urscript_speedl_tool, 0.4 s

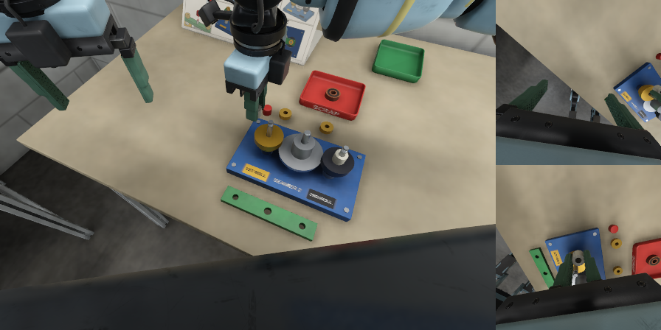R 14 296 291, 1 100 1, 42 -1 91, 21. L -205 225 244, 0 100 0, 99 0 13, 110. Camera 410, 0 86 50, 100 0 0

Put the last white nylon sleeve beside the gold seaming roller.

speedl(in_tool([-0.079, -0.030, -0.074, 0.00, 0.00, 0.00]), a=5) # right
rq_move(232) # right
speedl(in_tool([0.000, 0.000, 0.000, 0.00, 0.00, 0.00]), a=5) # left
rq_move(0) # left
